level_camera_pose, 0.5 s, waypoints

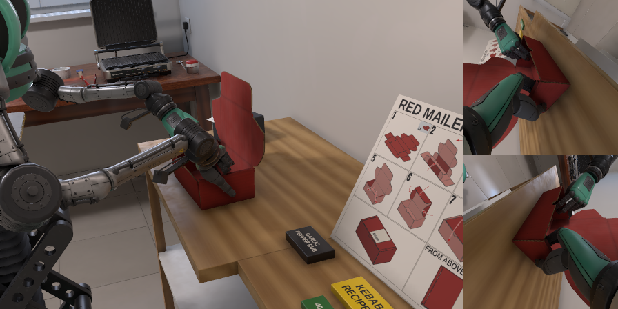R -47 512 1088, 50 85 15, -33 2 94, 3, tips 12 35 124, 22 54 122, 9 54 122, -10 44 55, -22 42 50. L -126 506 1285, 47 87 16, -37 3 93, 4, tips 14 -38 122, 23 -57 123, 5 -57 124, -9 -41 57, -21 -40 52. Base. Camera 543, -3 36 93, 100 8 0
R488628522550585515467502594003t500500500i500500500m500500500r500500500l500500500 L469626571547587516463503593004t500500500i500500500m500500500r500500500l500500500 B500500500

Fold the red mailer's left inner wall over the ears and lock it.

R488629522548586516466501594000t508531486i499493497m496486492 L469631571546587520463498593000t500499500i500500501m500500501l501500500 B500500499
